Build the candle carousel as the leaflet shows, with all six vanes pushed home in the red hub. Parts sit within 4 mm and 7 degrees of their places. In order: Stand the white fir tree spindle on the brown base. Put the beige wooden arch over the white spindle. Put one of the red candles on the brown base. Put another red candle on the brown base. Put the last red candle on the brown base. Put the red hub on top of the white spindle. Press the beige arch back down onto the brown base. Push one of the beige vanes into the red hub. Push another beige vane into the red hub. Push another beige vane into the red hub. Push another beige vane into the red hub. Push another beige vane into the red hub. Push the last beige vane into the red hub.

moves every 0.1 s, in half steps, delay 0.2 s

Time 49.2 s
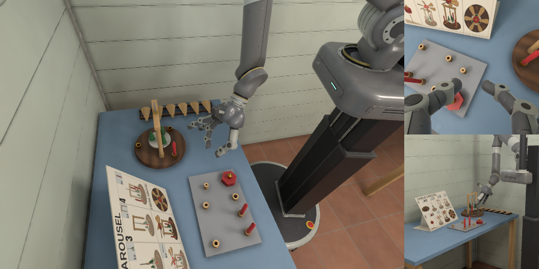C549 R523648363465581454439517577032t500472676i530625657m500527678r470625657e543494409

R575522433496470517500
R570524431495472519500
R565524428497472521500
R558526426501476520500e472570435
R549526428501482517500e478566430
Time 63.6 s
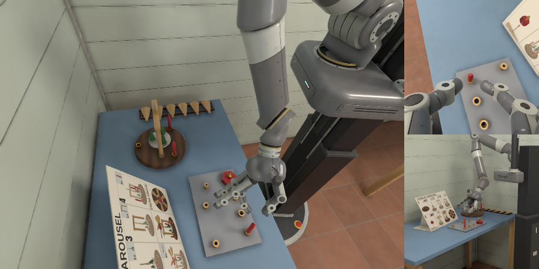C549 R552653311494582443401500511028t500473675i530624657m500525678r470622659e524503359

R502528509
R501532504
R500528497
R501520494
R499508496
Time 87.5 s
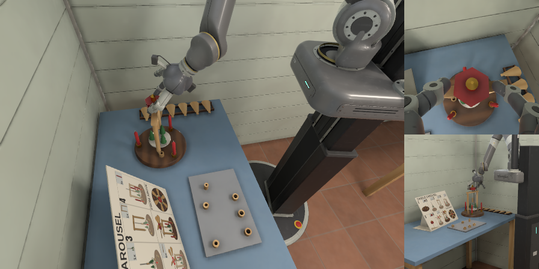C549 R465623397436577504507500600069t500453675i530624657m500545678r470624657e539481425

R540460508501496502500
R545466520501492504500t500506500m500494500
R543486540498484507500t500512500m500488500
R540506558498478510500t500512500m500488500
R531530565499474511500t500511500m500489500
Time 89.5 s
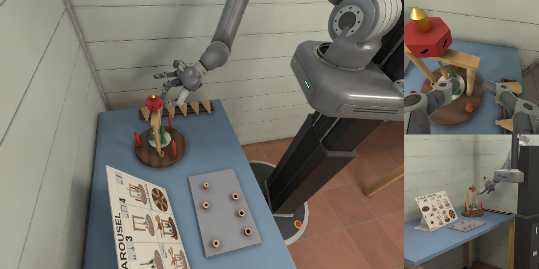C549 R472639417428564474465500594037t500468676i530625657m500529678r470621660e558509470

R470526489
R474524490m500495500
R480520491t500505498i500498502m500493498r500503497
R485514494500500500500t500501500i500500501m500499500r500504496
Rr500503497
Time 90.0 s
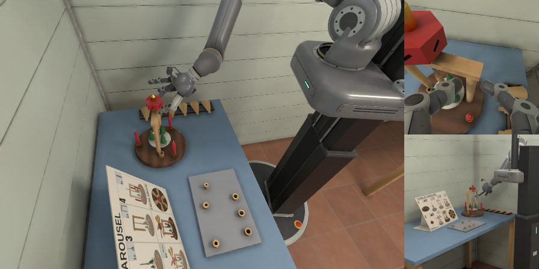C549 R465645414428564474465500594028t500473676i530625657m500525678r470621660e552515469

Rm500502501
Rt500503500m500497500r500505496
Rt500505500i500501499m500496500
Rt500505500m500496500
Rt500505500m500496500
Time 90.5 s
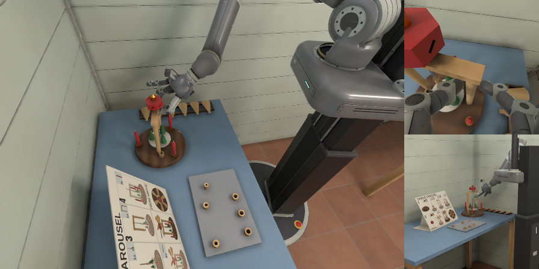C549 R464646414428564473465500594024t500475676i530623658m500522678r470621661e550517468

Rt500505500m500496500
Rt500505500m500496500
Rt500501500m500499500
Rt500508496i500499500m500486494r500499500
Rt500517492i500496503m500473487r500496503
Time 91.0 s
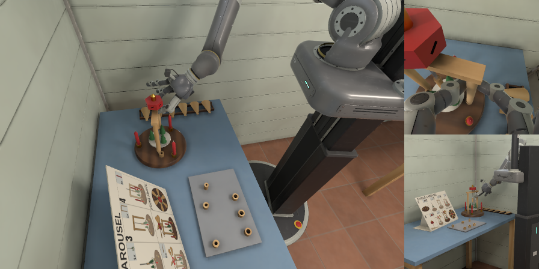C549 R464646414428564473465500594015t500480676i530623658m500518678r470623659e550517468

Rt500523488i500493506m500465481r500493506
Rt500522489i500494505m500466482r500494505
Rt500522490i500495504r500495504
Ri500495503r500495503
Ri500496503r500496503
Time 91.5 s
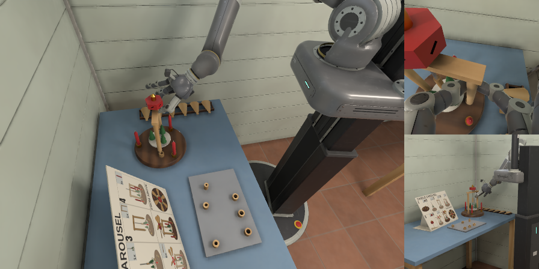C549 R464646414428564474465500594011t500482675i530614666m500516677r470614666e550517468

Ri500497502r500498501
Ri500495503
R499496498500498500500i500498501
R499494498500496500500i500498501
R496494498498494501500i500497502
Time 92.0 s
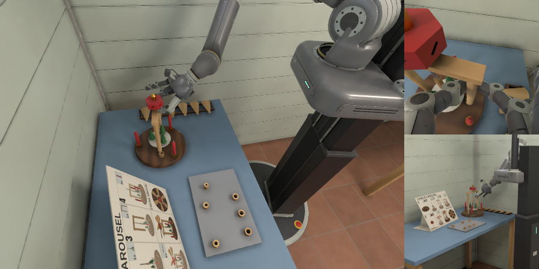C549 R464646414428564473465500594011t500482675i530606671m500516677r470604673e550517468

R492496496500490503500
R493500498500490503500
R496500498498492501500
Ri500501499r500505497
hold
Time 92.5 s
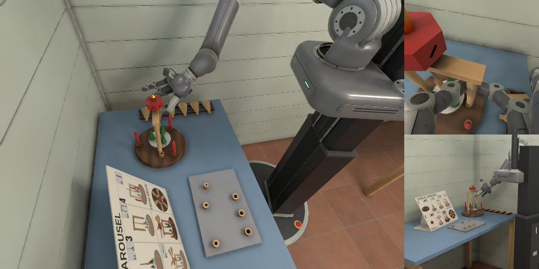C549 R462645413429563468459499591011t500482675i530603673m500516677r470603673e552518470

hold
Ri500498501
hold
Ri500496502
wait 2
R500504500499498498500i500497501
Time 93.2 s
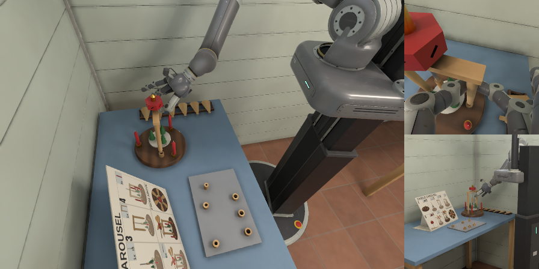C549 R462645413429563467458499591011t500482675i530601674m500516677r470608671e553519471

R500508500
R500510500500500500500
R502512499i500497501
R502512499
R500510500
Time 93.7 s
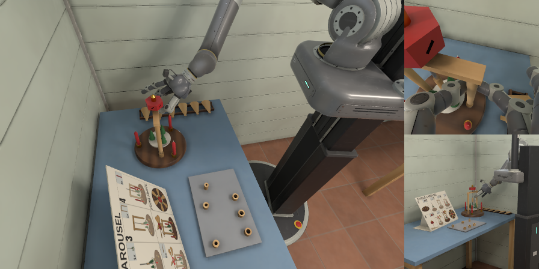C549 R462647413430563467457500590011t500482675i530597675m500516677r470608671e553521471

R498510501
R500512500
R502510499t500516493m500474488
R502506499t500506498m500490497
Rt500499500m500501500
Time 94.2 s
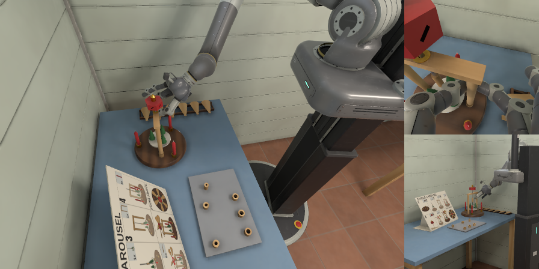C549 R462650413430563467457500590011t500482675i530595676m500516677r470608671e552524472

R500500500t500498500m500502500
Rt500497500m500503500
Rt500496500m500503500
Rt500491500i500514492m500508500r500508494
Ri500517491r500507495
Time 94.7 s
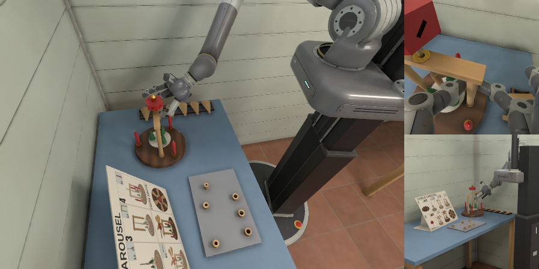C549 R462651413430563467457500590017t500479675i530595676m500520677r470608671e552525472

Rt500494501i500517490r500513490
Ri500514490m500502501r500510492
Ri500513490r500505496
Rt500499500r500506495
Ri500506495
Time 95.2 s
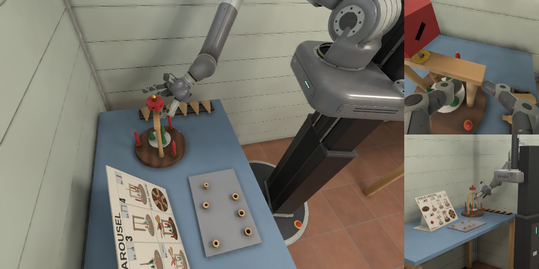C549 R462651413430563467457500590033t500471676i530616664m500527678r470619662e552525472

Rr500504496
hold
R503498500
R518494509
R535490518
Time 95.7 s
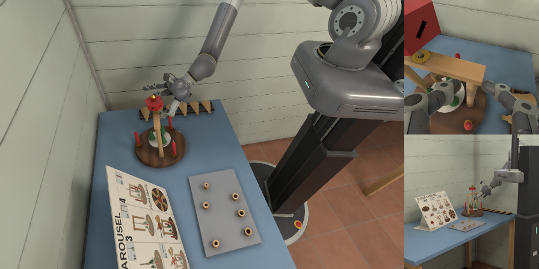C549 R462651413430563467457500590034t500470676i530624657m500527678r470624657e552525472

R548486523503498500500
R548486523507496496500
R537488519516494494500
R526490515522490492500
R516488513528486490500
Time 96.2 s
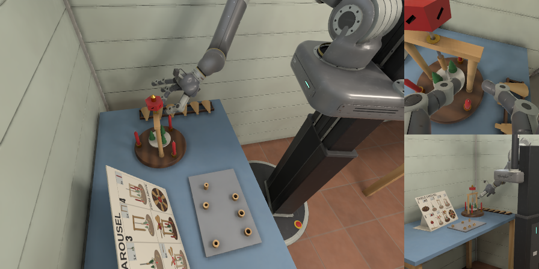C549 R473648418431565468455496589034t500470676i530624657m500527678r470624657e558519474

R511486514531484487500
R509484514533484486500
R506484516531482485500
R502480519528480484500
R501478523526478484500
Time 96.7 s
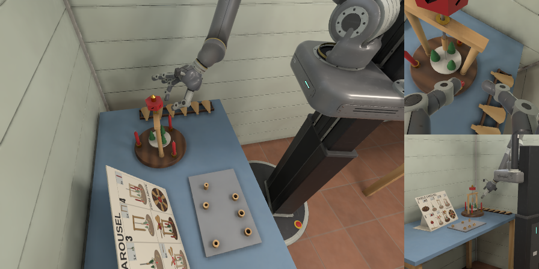C549 R477644422442579479442479579034t500470676i530624657m500527678r470624657e549500459

R498476525524476482500
R493474526523476481500
R489474527520474481500
R485474528516472482500
R481472534513470481500
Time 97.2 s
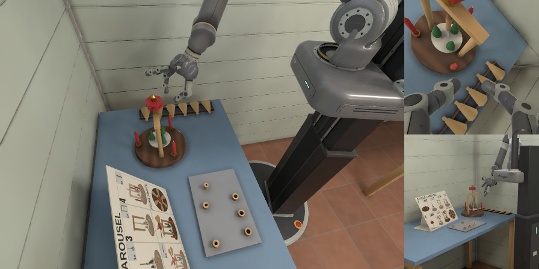C549 R477638429459590487423473558034t500470676i530624657m500527678r470624657e547487445

R477472535510468481500
R473472533507468484500
R470476530503468485500
R469478531501466486500
R469478531501466486500
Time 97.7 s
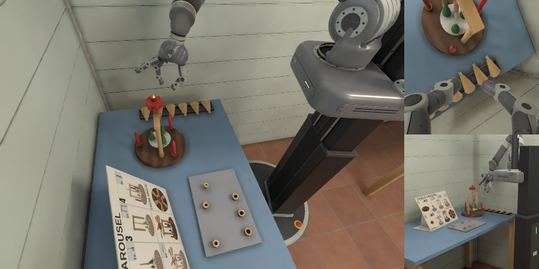C549 R471631438478597488406482530034t500470676i530624657m500527678r470624657e553490454

R467476530501466489500
R466476528500464490500
R466478528501464492500
R467480530499466493500
R466478528499470496500
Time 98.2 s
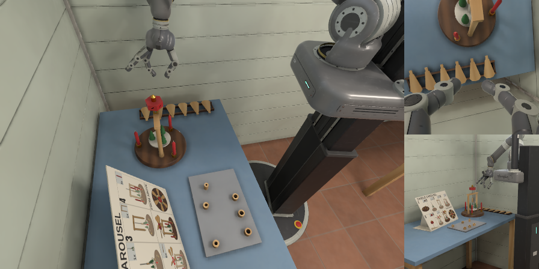C549 R463625446494598483400493497034t500470676i530624657m500527678r470624657e550500459

R470478527500478497500
R478484518502488499500
R488492510
hold
hold
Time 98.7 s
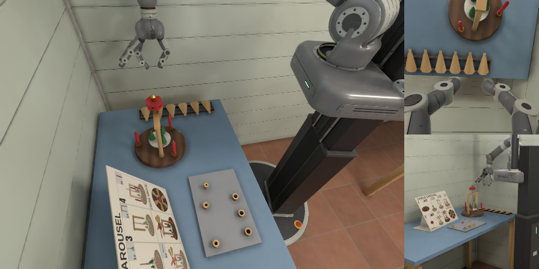C549 R456620453501598482403496476034t500470676i530624657m500527678r470624657e544507458

R500500500
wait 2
R500506500e502510506
R500516500e502520506
R500526500e501530502
R500536500e500538500
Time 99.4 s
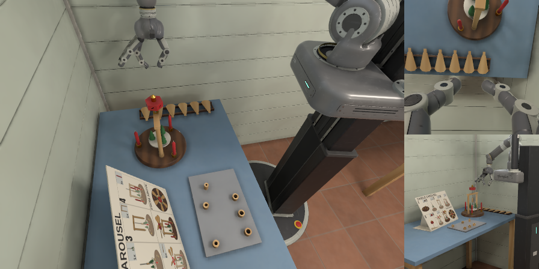C549 R455620453500598483403496476034t500470676i530624657m500527678r470624657e543508458

R500546500e498544501
R500550500e497546500
R500548500e497546500
R500546500e500544500
R502542499e500542500
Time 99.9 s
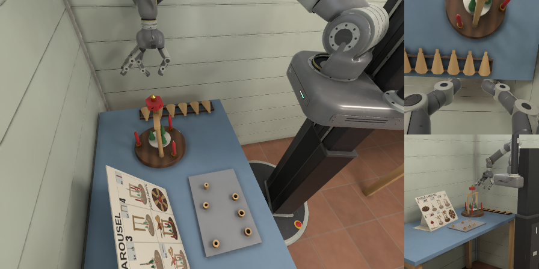C549 R455631453501598483403496477034t500470676i530624657m500527678r470624657e543519458

R502542499e500542500
R500540500e500542500
R500542500e500544500
R500544500e498546501
R500544500e498544501
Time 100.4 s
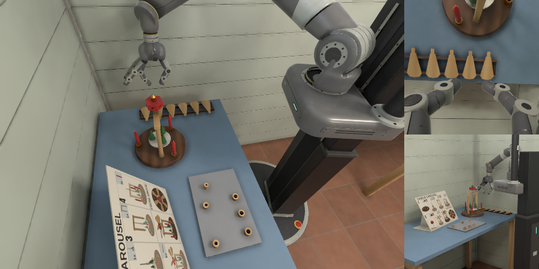C549 R455643453501598483403496477034t500470676i530624657m500527678r470624657e543531458

R500538500e500540500
R500540500e499540498
R500542500e499542498
R500542500e500542500
R500542500e500544500
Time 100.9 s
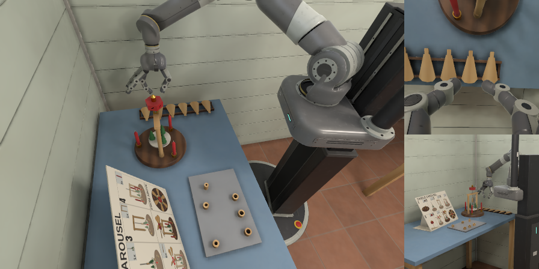C549 R455655453501598483403496477034t500470676i530624657m500527678r470624657e543542458

R500542500e500544500
R500536500e502540499
R500526500e502532499
R502516499e502518499
Re500506500
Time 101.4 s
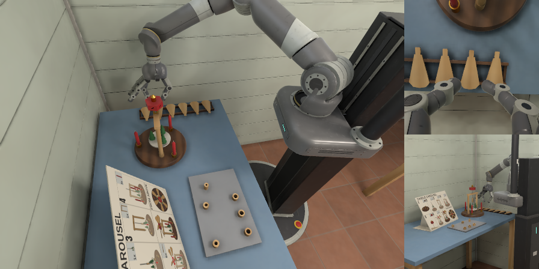C549 R455666453501598483403496477034t500470676i530624657m500527678r470624657e543554458

hold
hold
hold
R499520496t500496500m500504500
R501538492
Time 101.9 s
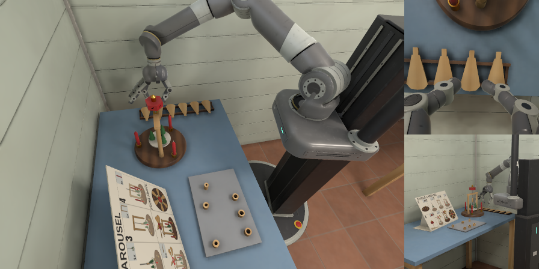C549 R455668453500598483403496477034t500470676i530624657m500527678r470624657e543556458

R501550492499500498500
R501548494
R500536497
R500516500
R500504500
